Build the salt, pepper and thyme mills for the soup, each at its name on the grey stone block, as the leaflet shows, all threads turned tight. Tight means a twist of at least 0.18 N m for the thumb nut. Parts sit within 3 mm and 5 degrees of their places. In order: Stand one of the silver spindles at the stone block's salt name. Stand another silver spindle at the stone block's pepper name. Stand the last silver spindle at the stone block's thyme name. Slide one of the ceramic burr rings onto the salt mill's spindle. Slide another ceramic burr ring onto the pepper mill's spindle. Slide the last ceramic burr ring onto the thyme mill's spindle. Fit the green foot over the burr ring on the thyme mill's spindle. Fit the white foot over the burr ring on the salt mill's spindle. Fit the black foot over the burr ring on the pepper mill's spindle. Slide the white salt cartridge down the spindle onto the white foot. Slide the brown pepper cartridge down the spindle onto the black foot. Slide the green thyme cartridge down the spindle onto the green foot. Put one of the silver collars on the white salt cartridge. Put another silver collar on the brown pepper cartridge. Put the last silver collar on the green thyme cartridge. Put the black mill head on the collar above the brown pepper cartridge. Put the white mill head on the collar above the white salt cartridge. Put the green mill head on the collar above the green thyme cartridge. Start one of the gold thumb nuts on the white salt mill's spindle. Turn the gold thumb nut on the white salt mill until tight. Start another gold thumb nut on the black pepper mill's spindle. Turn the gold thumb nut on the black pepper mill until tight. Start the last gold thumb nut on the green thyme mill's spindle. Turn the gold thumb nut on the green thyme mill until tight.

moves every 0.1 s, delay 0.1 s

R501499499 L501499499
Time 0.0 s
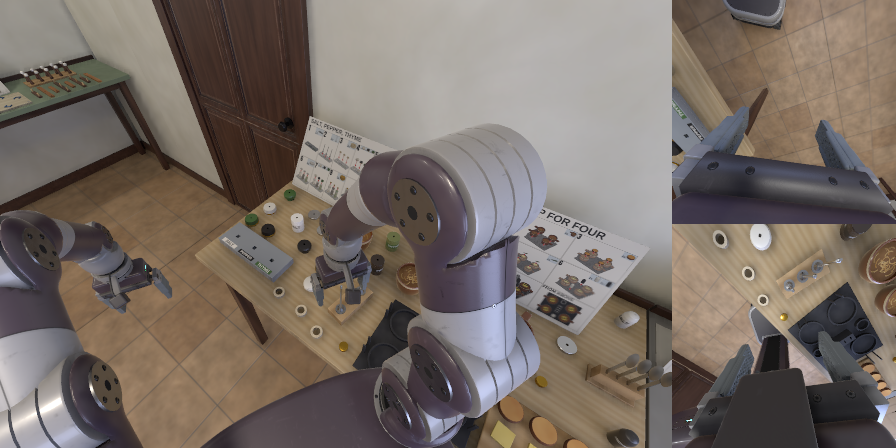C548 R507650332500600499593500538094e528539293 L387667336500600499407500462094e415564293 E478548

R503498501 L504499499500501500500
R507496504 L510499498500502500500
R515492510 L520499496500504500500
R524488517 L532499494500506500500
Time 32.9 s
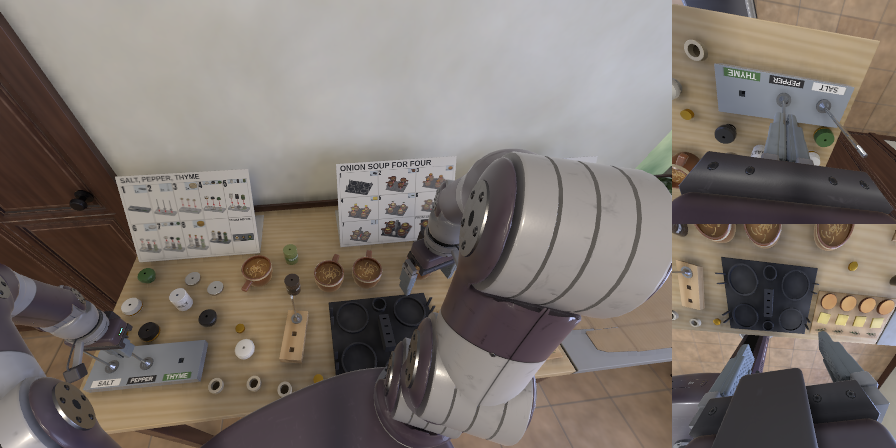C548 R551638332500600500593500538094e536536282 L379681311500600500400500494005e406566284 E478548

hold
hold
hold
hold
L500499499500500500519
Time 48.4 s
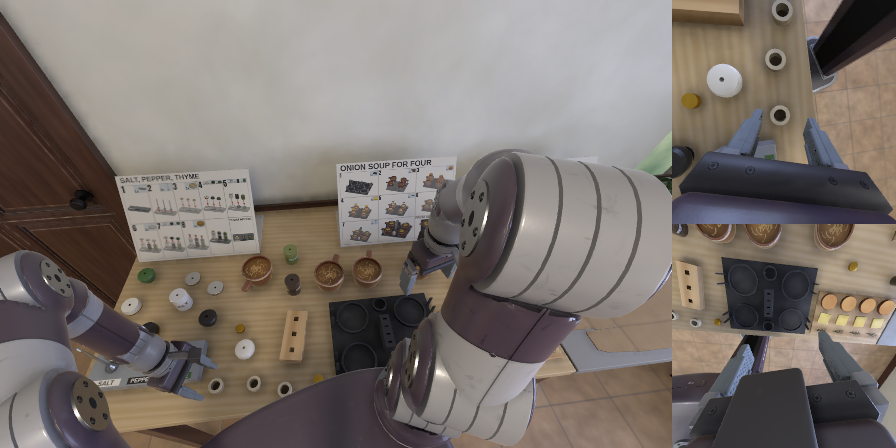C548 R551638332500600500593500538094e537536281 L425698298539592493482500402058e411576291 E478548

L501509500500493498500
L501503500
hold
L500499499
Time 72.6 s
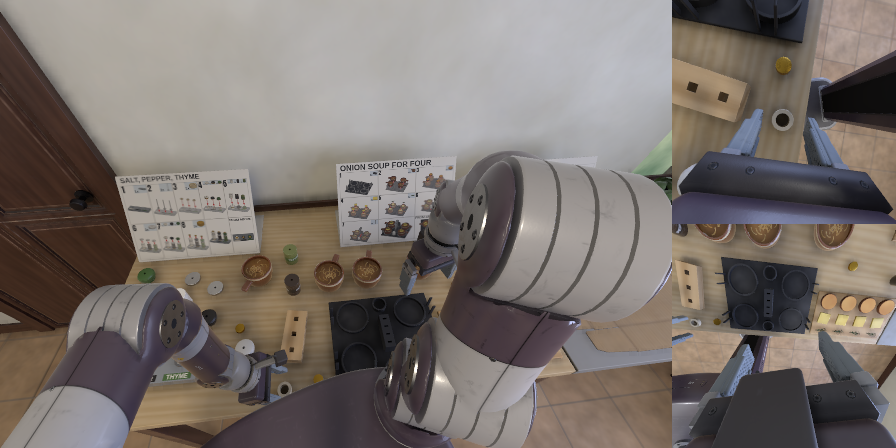C548 R551638332500600500593500538094e536537281 L471702296542591504509500400058e446581285 E478548

hold
L499500500
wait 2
L500503499
L501508499
L501514499
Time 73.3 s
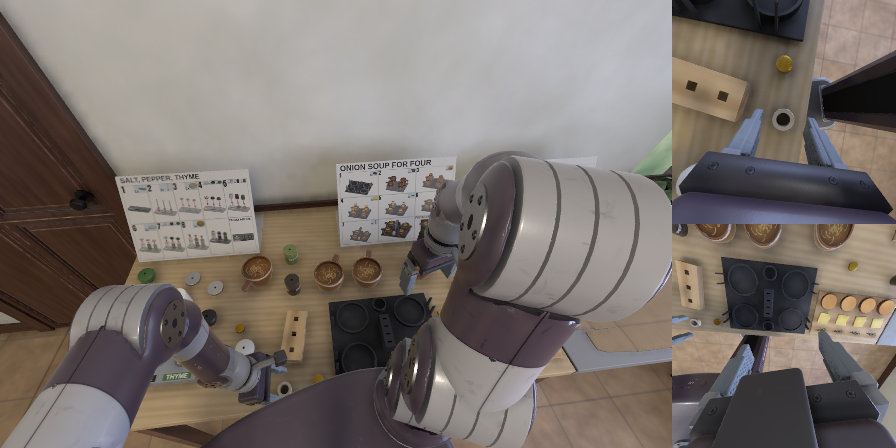C548 R551638332500600500593500538094e536537281 L471703296542591504509500400058e446581286 E478548

L500517499
L500515499
L500510500e499510506
L500505500500500500500
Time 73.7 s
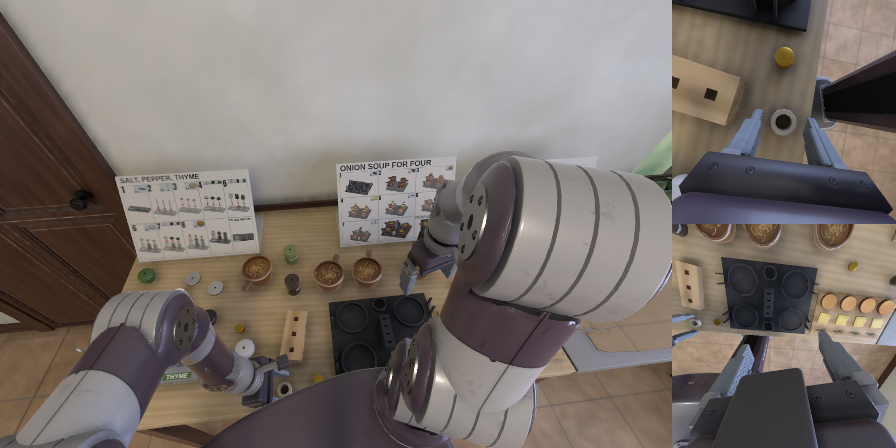C548 R551638332500600500593500538094e536537281 L471709296542591504509500400058e446588287 E478548

hold
hold
L499499499500500500464
hold
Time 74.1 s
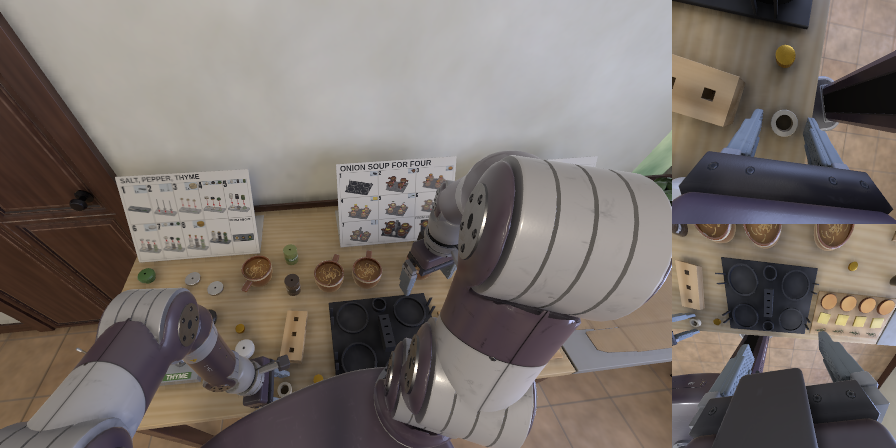C548 R551638332500600500593500538094e536537281 L471710296542591504509500400058e446589289 E478548

hold
hold
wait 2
L500493500
L500484500
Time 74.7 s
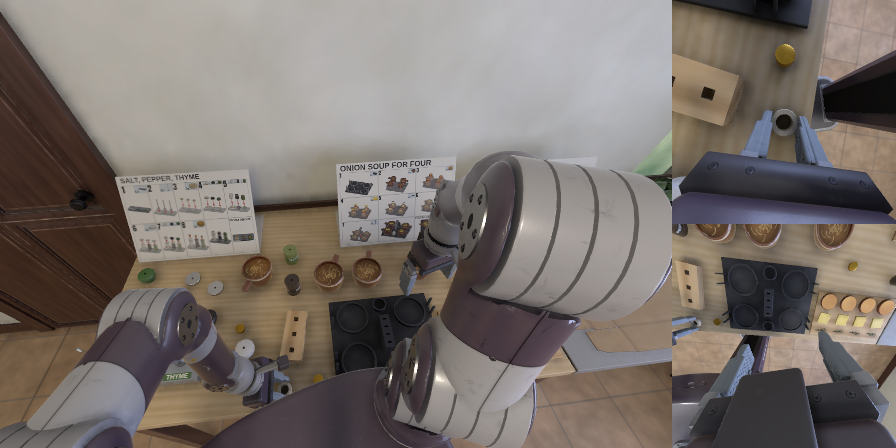C548 R551638332500600500593500538094e536537281 L471710296542591504509500400034e446589289 E478548

L500471500
L499460499
L493452500500497499500
L485450503500494499500
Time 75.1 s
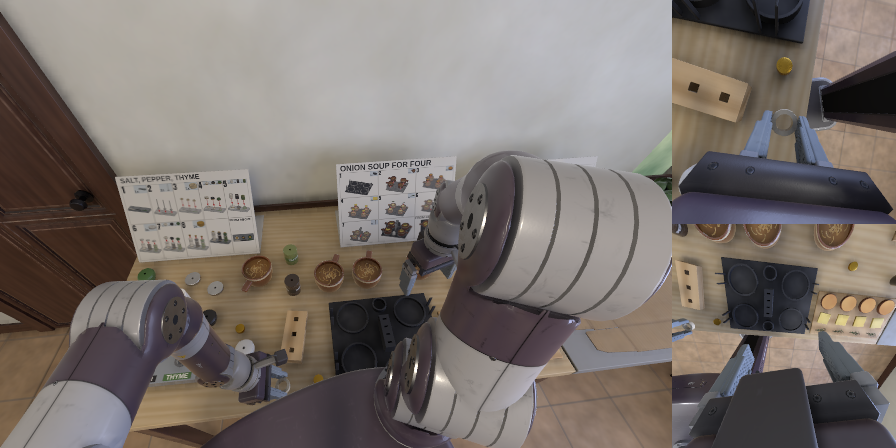C548 R551638332500600500593500538094e537537281 L471699296541591504509501400034e446578285 E478548

L473458506499489500500
L463468509499485500500
L456477510499482500500
L454483510499481500500
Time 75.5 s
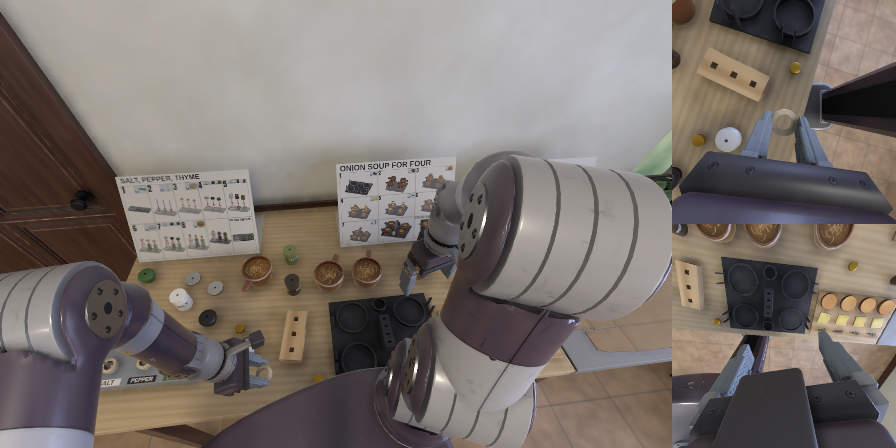C548 R551638332500600500593500538094e536537281 L460681299541591511524501403034e439561279 E478548

L453486510500481500500
L453486511500481501500
L453485511500480501500
L453485510500480501500
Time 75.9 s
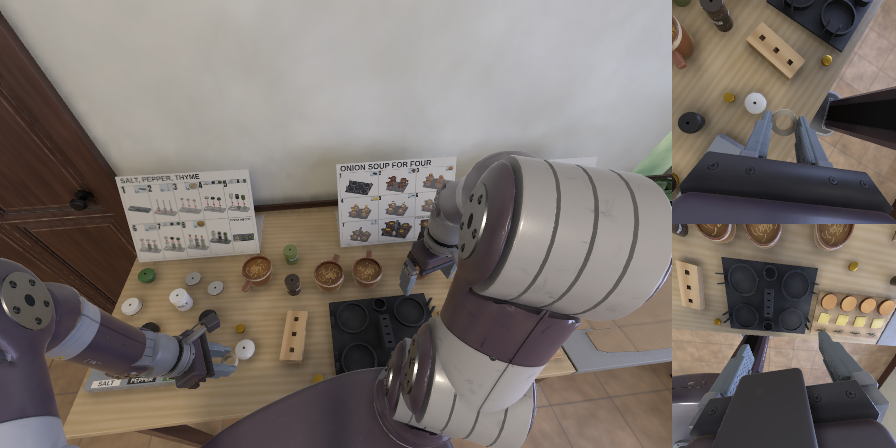C548 R551638332500600500593500538094e537537281 L441674304537590522550500413034e429556274 E478548

L453486510500481500500
L453486510499481500500
L453486511499480501500
L454486511500480501500
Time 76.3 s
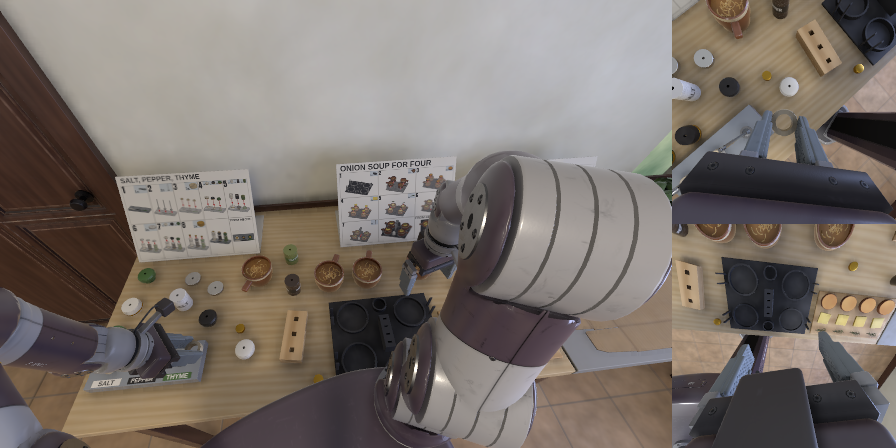C548 R551638332500600500593500538094e537537281 L422668308530590531572500430034e422552271 E478548

L458489509501482501500
L465493507500484500500
L477499505500488500500
L488503502500492501500
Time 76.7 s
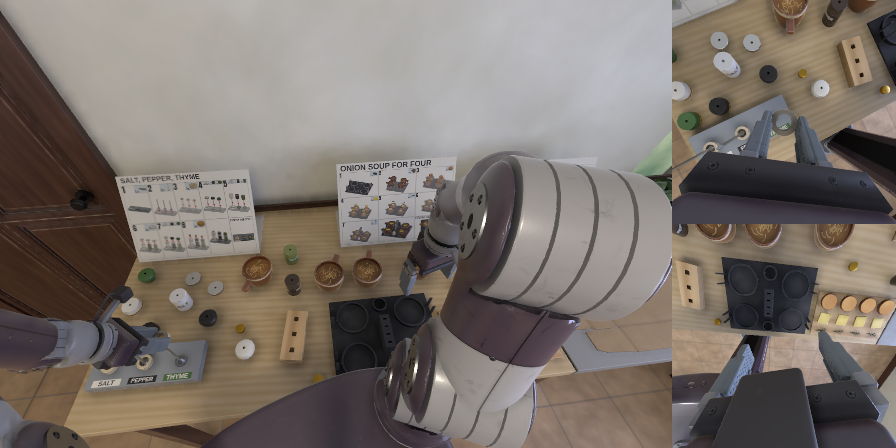C548 R551638332500600500593500538094e537537281 L405664313521590537587500452034e417551269 E478548

hold
L499500499
hold
hold
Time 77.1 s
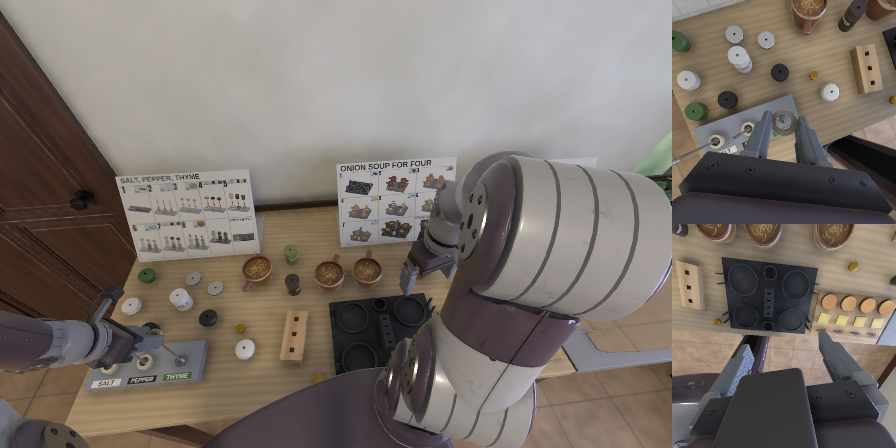C548 R551638332500600500593500538094e537537281 L402665313518591538591500458034e416552269 E478548

hold
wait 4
L500505499
L500511499
L500520499
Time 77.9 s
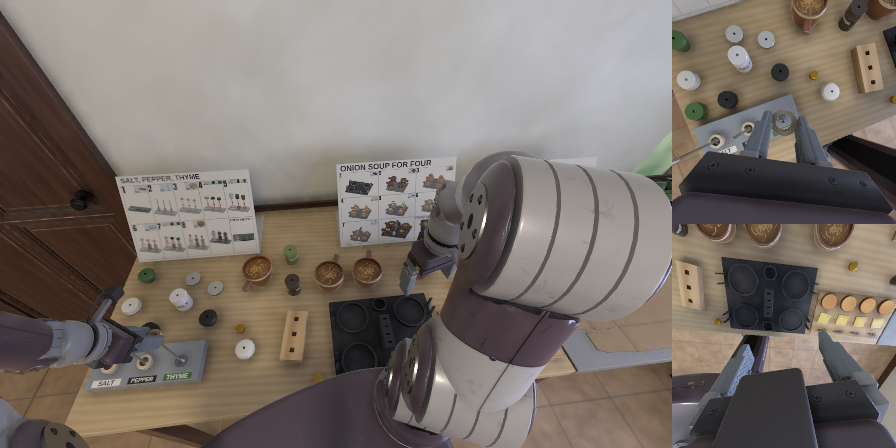C548 R551638332500600500593500538094e537537281 L402666313518591538591500458034e416553270 E478548

L500528499
L500534499
L500535499
L501536499
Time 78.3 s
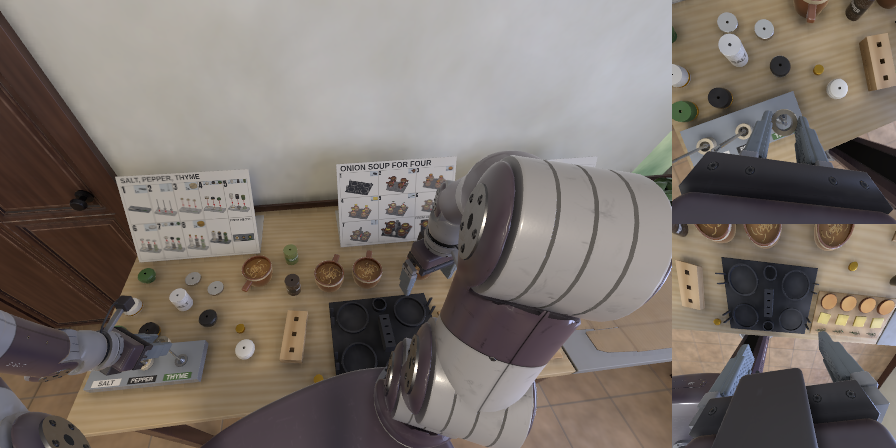C548 R551638332500600500593500538094e537537281 L401677313518591538591500458034e411561274 E478548

L501535499
L500534499
L500532499
L500526499
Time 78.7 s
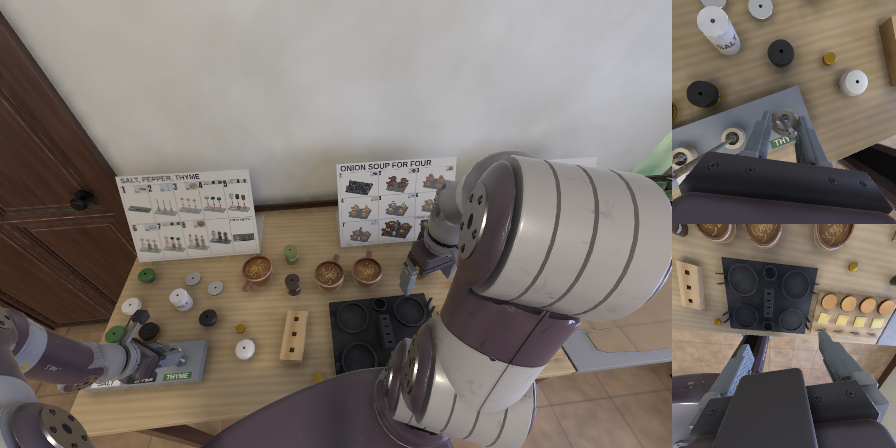C548 R551638332500600500593500538094e537537281 L402692313518591538591500458034e406574278 E478548

L500518499
L500511499
L500507499
L501504499
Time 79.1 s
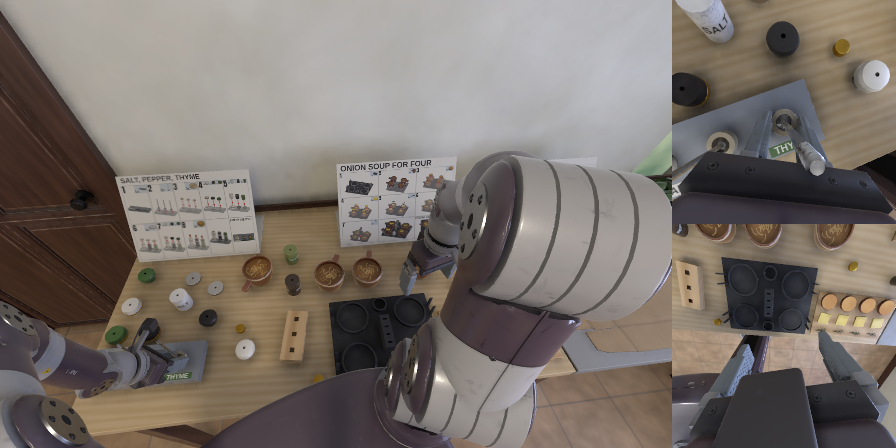C548 R551638332500600500593500538094e537537281 L402701313518591539591500458034e404582279 E478548

hold
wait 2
L500499500500500500500
hold
hold
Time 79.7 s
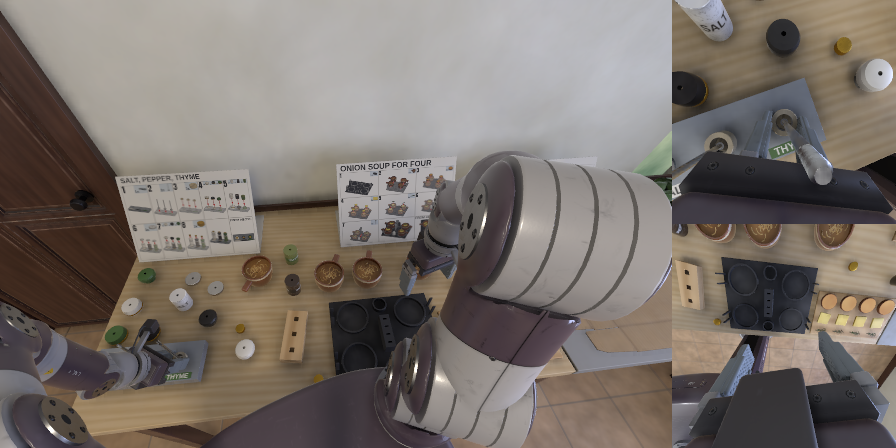C548 R551638332500600500593500538094e537537281 L401702313518590539591501458034e404583279 E478548

hold
L501500499500500500514
hold
hold
hold
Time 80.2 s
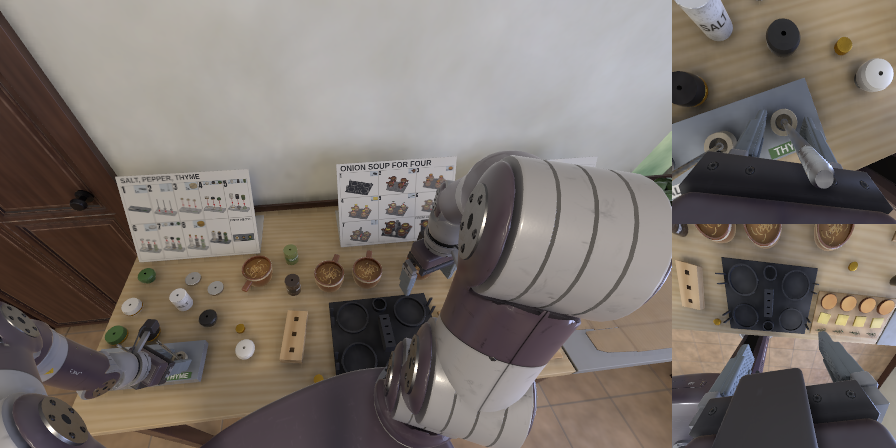C548 R551638332500600500593500538094e537537281 L402702313518591539591501458048e404583279 E478548

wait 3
L501498499
hold
hold
L501494499
L501486499
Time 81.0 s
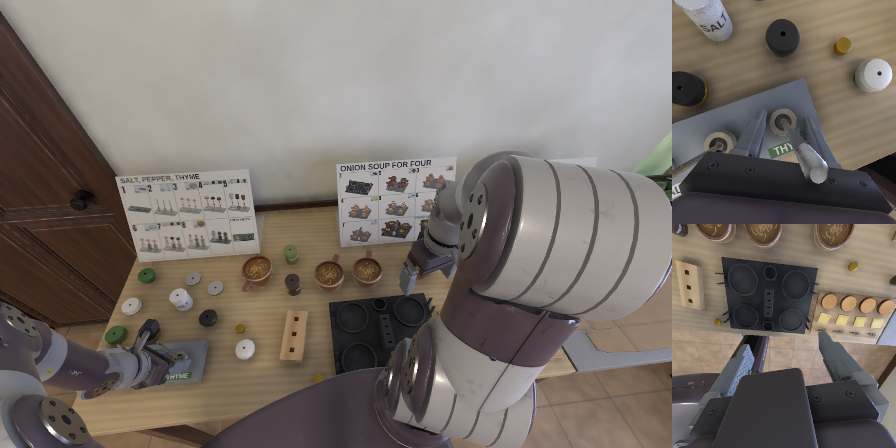C548 R551638332500600500593500538094e537537281 L402702313518591539591500458048e404583279 E478548

L500472500
L500459500
L501449500
L500445500
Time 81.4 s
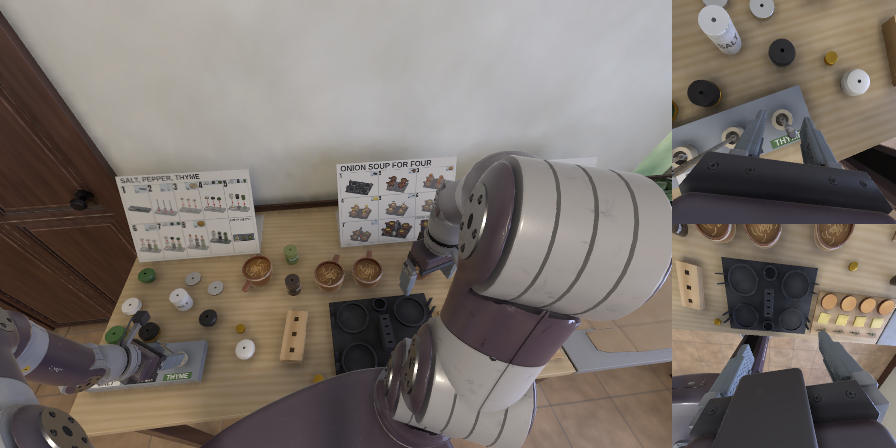C548 R551638332500600500593500538094e537537281 L402688313517591539591501458048e407573277 E478548

L496444501500500499500
L489448504500499499525
L474463509499496499500
L458481514499494499500
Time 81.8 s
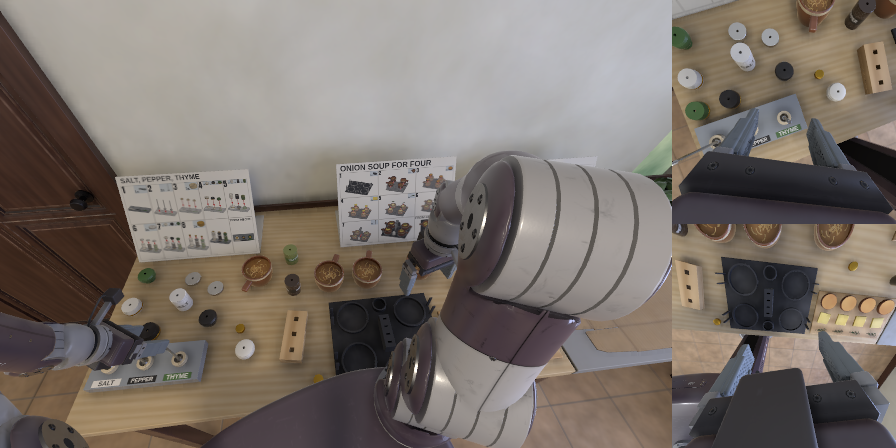C548 R551638332500600500593500538094e537537281 L398666315516590539591501459073e413555271 E478548

L449500516500493499500
L448512517500493500500
L450520516500493500500
L451524515501493501500
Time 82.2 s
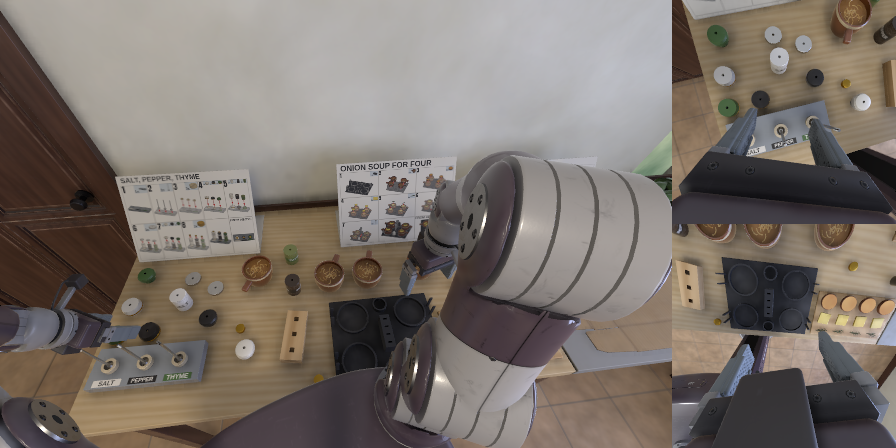C548 R551638332500600500593500538094e537537281 L378667321514591539595499468073e405558273 E478548

L452526515501492501500
L453526515501492501500
L456530514501492501500
L460535513501491502500
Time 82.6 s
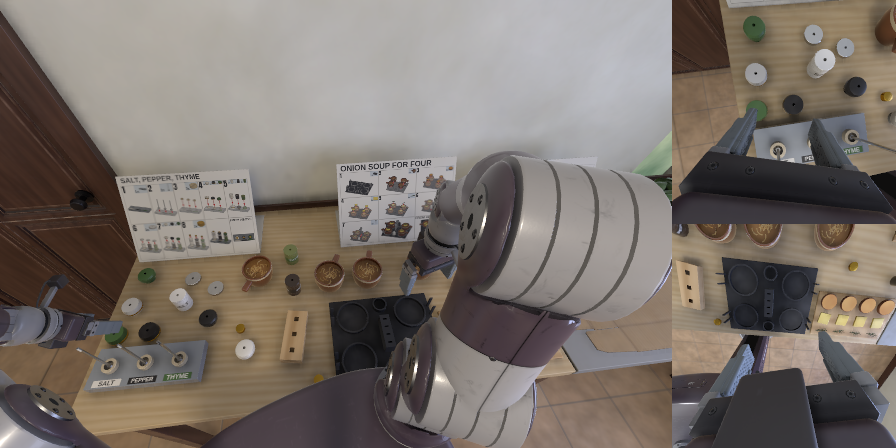C548 R551638332500600500593500538094e537537281 L358678328510591541598499479073e392574278 E478548

L470540509501492502500
L481540505501493501500
L491531503501494501500
L497520501
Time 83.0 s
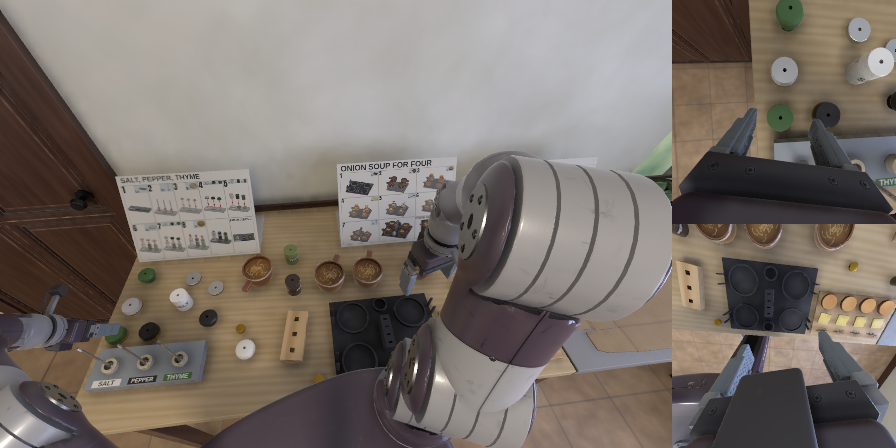C548 R551638332500600500593500538094e537537281 L347695332506591542599499489073e385592281 E478548

L500509500
L501502499500499501500
hold
L501499500
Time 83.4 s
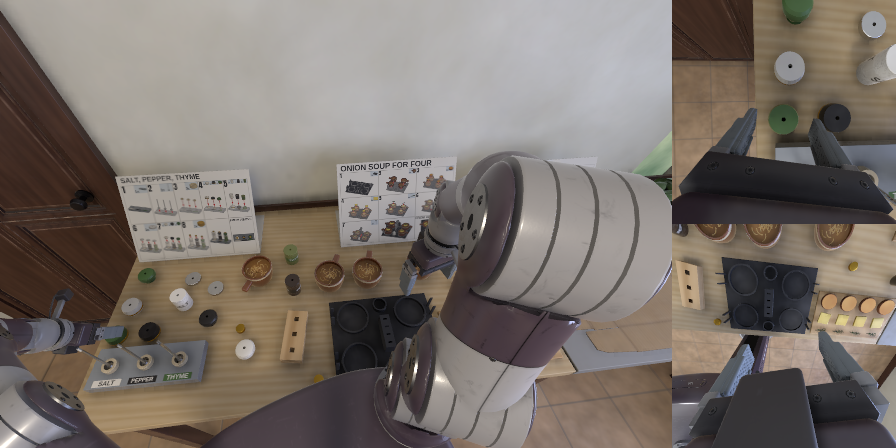C548 R551638332500600500593500538094e537537281 L346699332504591542600500491073e383596282 E478548

L501500500
L501504500
L502509500
L502517500
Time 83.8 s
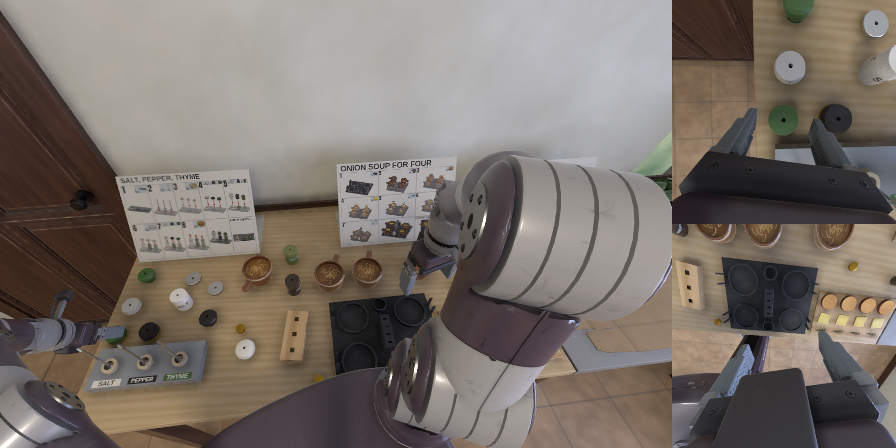C548 R551638332500600500593500538094e537537281 L346700332504591542600500491073e383597282 E478548

L502524500
L501521500
L501514500
L501506499
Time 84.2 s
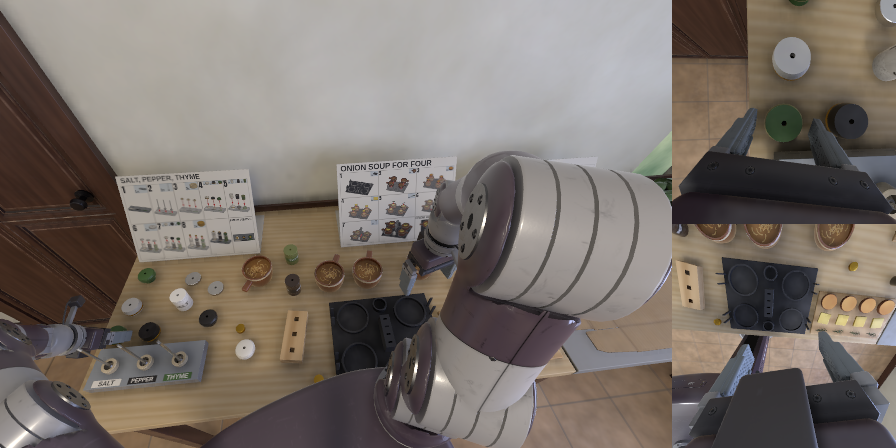C548 R551638332500600500593500538094e537537281 L346709333504591542600500491073e383605283 E478548

hold
hold
L501498499500500501466
hold
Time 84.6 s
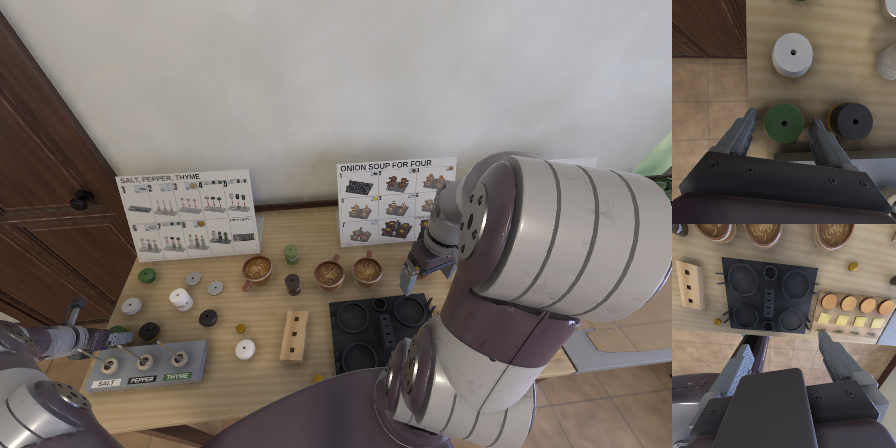C548 R551638332500600500593500538094e537537281 L346710332504591542600500491072e382606283 E478548

L501499500
hold
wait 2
L501492499
L501483499
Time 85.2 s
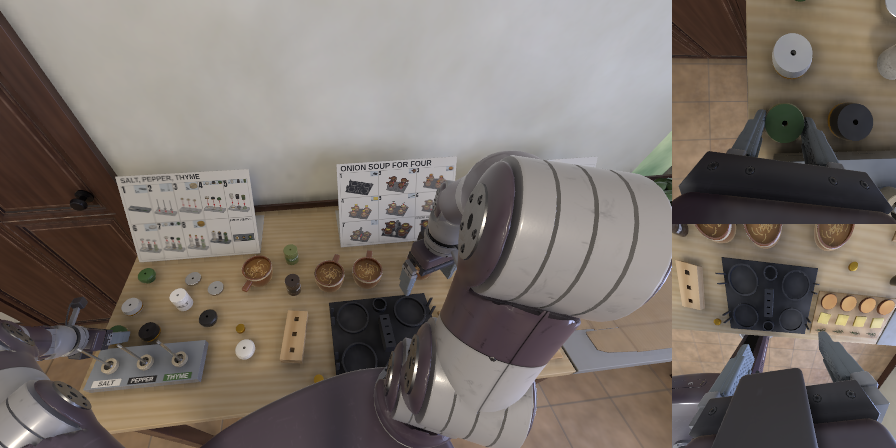C548 R551638332500600500593500538094e537537281 L346710333503591542600500491051e383606283 E478548

L501469499
L502457499
L507448497500501499500
L513445494500503499500
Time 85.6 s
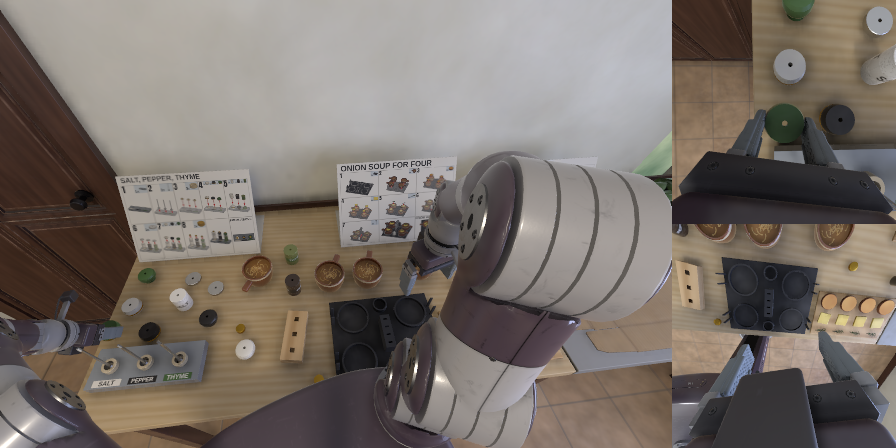C548 R551638332500600500593500538094e537537281 L347699332503591542600501492051e384596282 E478548

L522448488500505499500
L530453484500507499500
L537459481499508499500
L542463479499509499500
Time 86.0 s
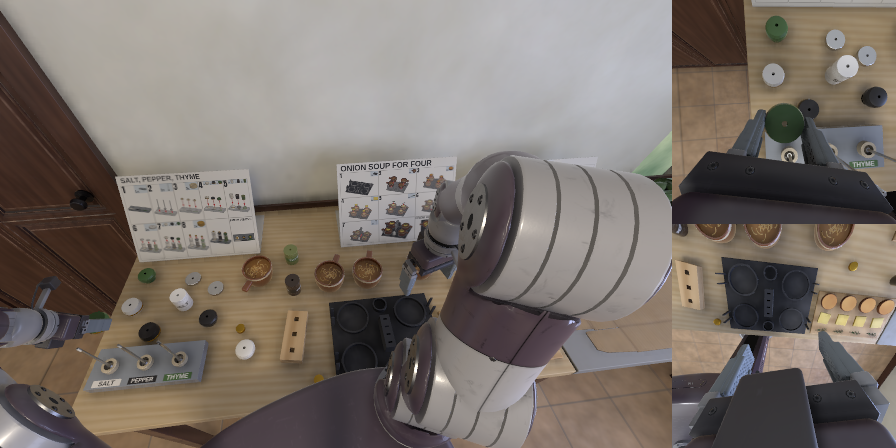C548 R551638332500600500593500538094e537537281 L355678328505590543599501486051e391575277 E478548

L546470476499510499500
L548476474499510499500
L550486473500510499500
L551494473500510499500
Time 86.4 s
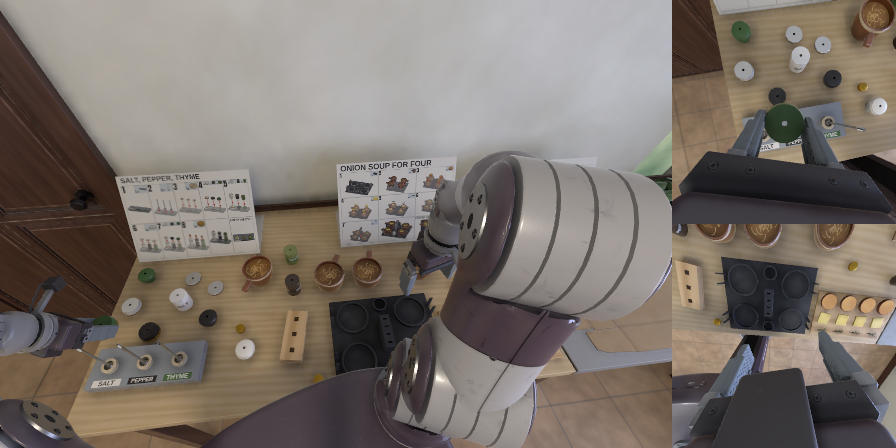C548 R551638332500600500593500538094e537537281 L373665318510591541596501473051e403559271 E478548

L549500474499509499500
L545503476499508499500
L534503482499506499500
L521502489499504499500
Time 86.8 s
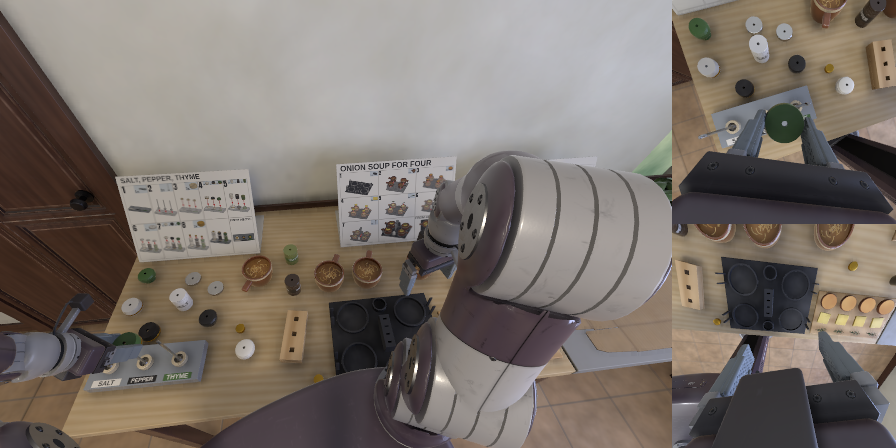C548 R551638332500600500593500538094e537537281 L392664308515591540592501461051e412552265 E478548

L510501495
hold
hold
hold
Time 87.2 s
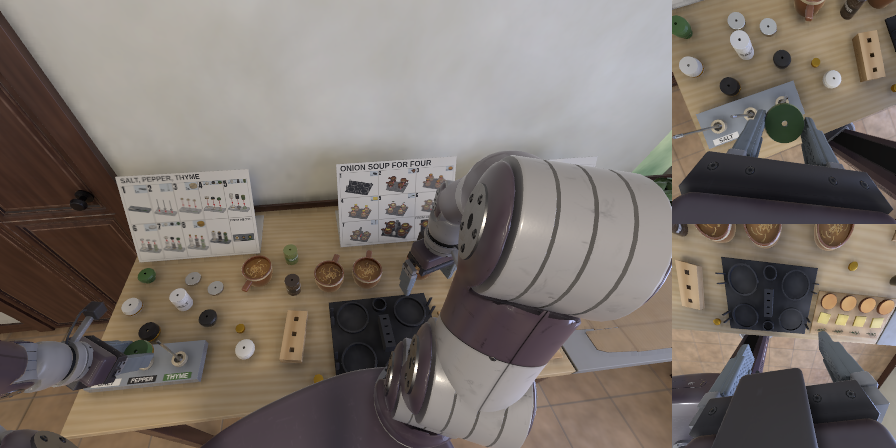C548 R551638332500600500593500538094e537537281 L398665305518591538591500458051e414552264 E478548

hold
L501499499
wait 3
L503500506
L506502512
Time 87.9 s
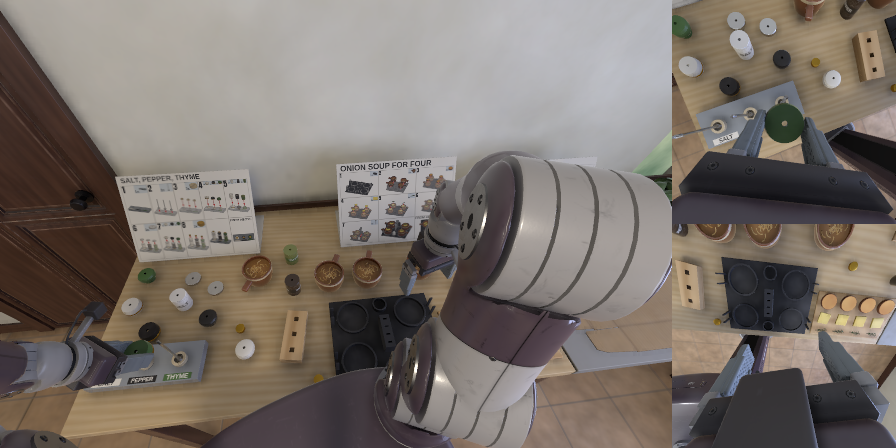C548 R551638332500600500593500538094e537537281 L398665305518591538591500458051e414552264 E478548

L509506519
L511510522501500500500
L508512515
L503512504
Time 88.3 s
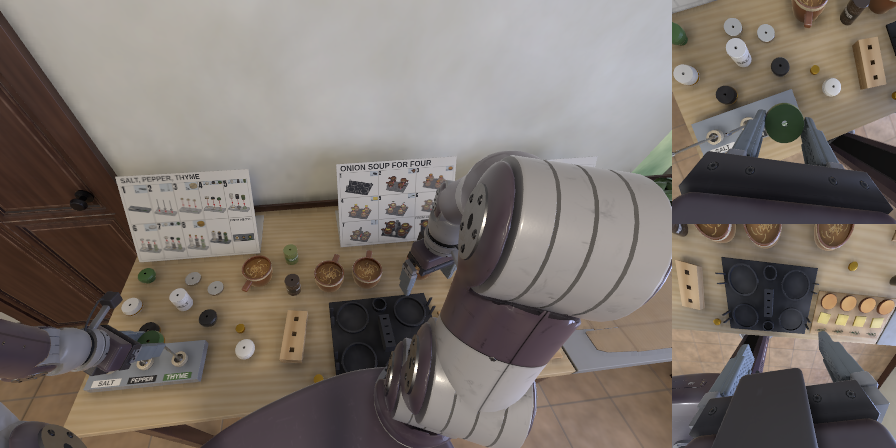C548 R551638332500600500593500538094e537537281 L401668312518591538591500458051e415554269 E478548

L500509499
L499506499
L500504499
L501503499
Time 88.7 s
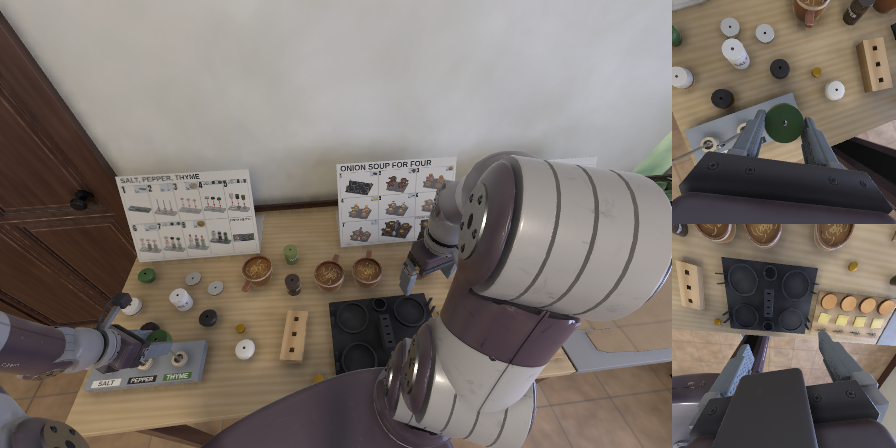C548 R551638332500600500593500538094e537537281 L402672313518591539591500458051e413557272 E478548

hold
L500500500
hold
hold
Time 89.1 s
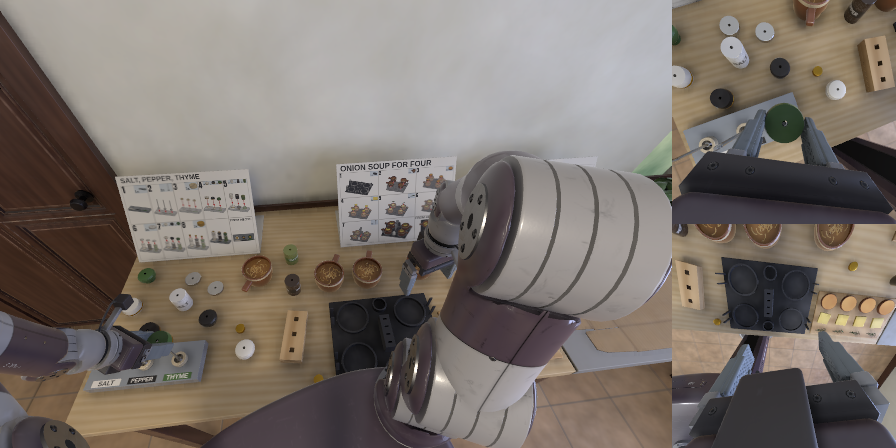C548 R551638332500600500593500538094e537537281 L402673313518591539591500458051e413558272 E478548

L501506499
L501514499
L501525499
L501536498
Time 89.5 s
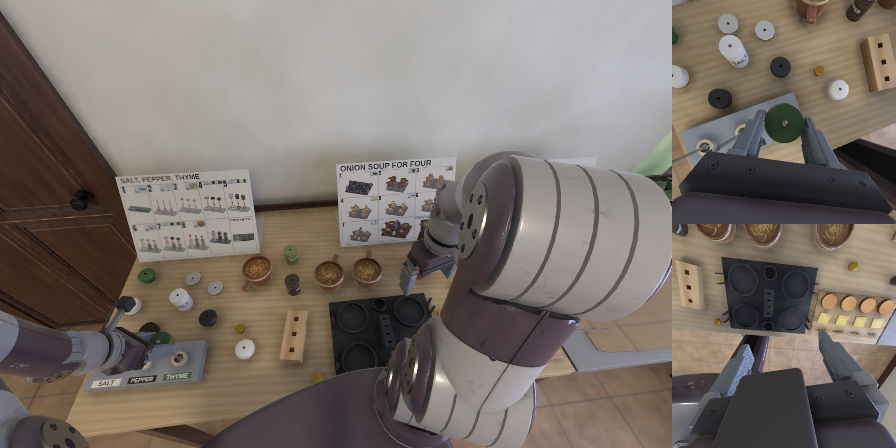C548 R551638333500600500593500538094e536537281 L401676314517590540591501458051e412560273 E478548

L500544501
L499540500
L500533499
L501525498
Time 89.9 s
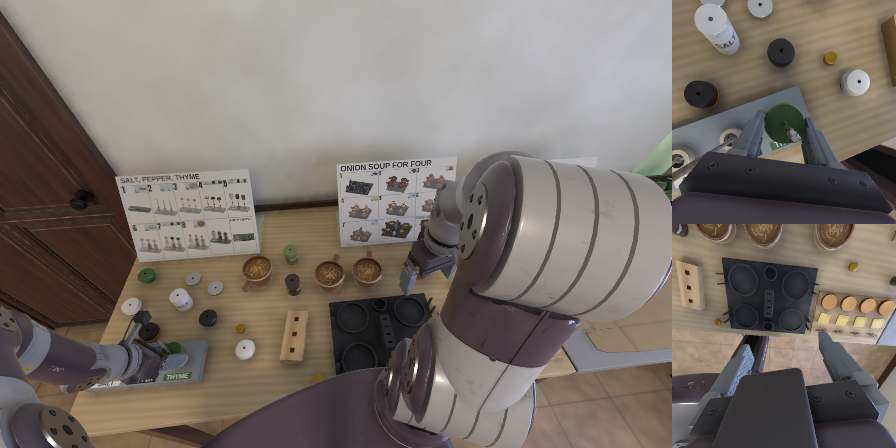C548 R551638332500600500593500538094e537537281 L402694313518590538591500458051e407574277 E478548

L501517498
L501512499
L502512499
L503514498
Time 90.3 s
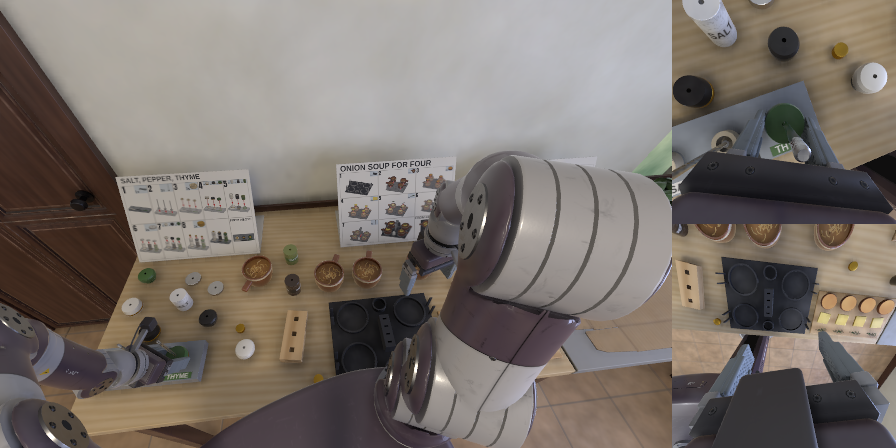C548 R551638333500600500593500538094e536537282 L401699314516590540591503458051e405581279 E478548

L502511500
L500502500
hold
hold
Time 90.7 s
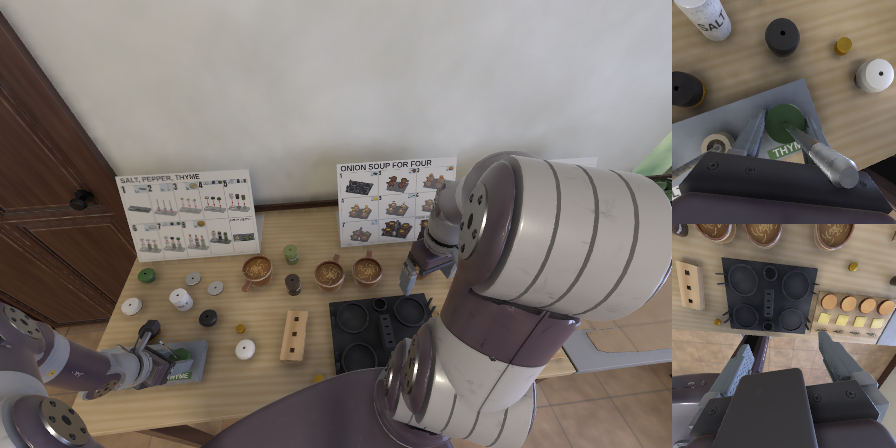C548 R551638332500600500593500538094e537537281 L402703313518590539591500458051e405584279 E478548

L501499499500500500500
hold
hold
hold
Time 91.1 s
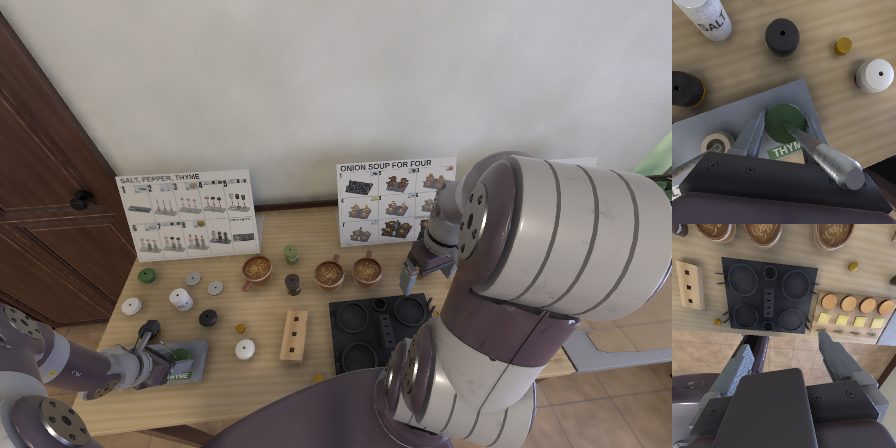C548 R551638332500600500593500538094e537537281 L402703313518590539591500458051e405584279 E478548

L501499499500500500514
hold
hold
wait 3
L500493500
